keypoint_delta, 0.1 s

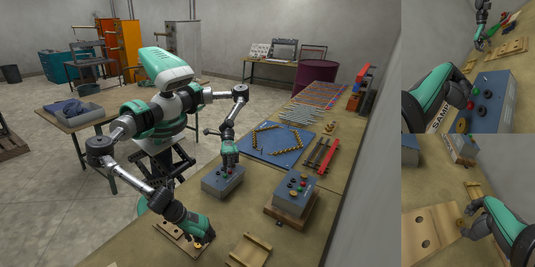R -17 663 481, 0 100 1, 100 0 2, 38, tips 15 21 124, 24 73 126, 6 74 125, -10 40 66, -22 39 60. L 107 618 786, 0 90 -43, 0 43 90, 0, tips 21 -44 80, 17 -47 124, 6 -44 75, -10 -40 66, -22 -39 60. Base. Camera 721, -1 48 88, 100 1 0

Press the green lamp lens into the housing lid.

R500506501505500499496500499t500500500i500500500m500500500r500500500l500499500 L500499501500501499500501499t501499500i500499500m500500500r500500500l500500500 B500500500
